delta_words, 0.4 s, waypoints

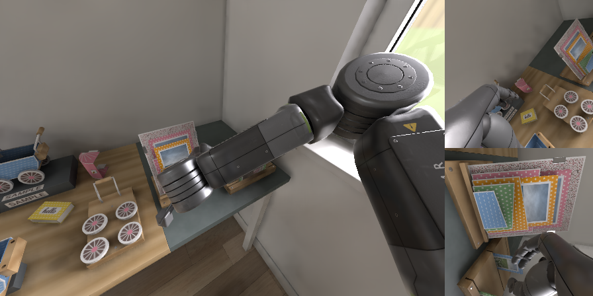R -10 347 331, 59 66 46, -61 -1 79, 22, tips 15 28 124, 24 65 126, 6 66 125, -10 40 66, -22 39 59. L -363 147 106, 0 100 0, 18 0 -98, 96, tips 15 12 123, 21 -106 124, 4 -106 125, -13 -107 122, -28 -104 102. Base. Head -11 29. Camera 1269, 2 63 78, 100 -3 0

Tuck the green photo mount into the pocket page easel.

R right 83 down 66 away 32 tipaway 11 ccw 1 tipright 12 close 1t500500500i500501500m500500500r500500500l500500499 L right 0 B500500500
